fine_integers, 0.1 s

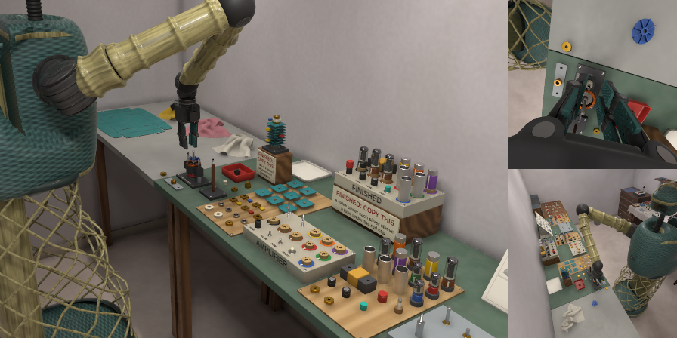R 538 -20 139, 0 0 -100, 100 -1 0, 26. Base. Camera -320 -1737 819, 52 77 -38, 83 -55 2
53779,-2021,13873,-22282,-22122,2,2611,0,0,0

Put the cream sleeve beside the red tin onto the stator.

55732,-5686,15955,-22280,-22120,1,3011,5,0,6
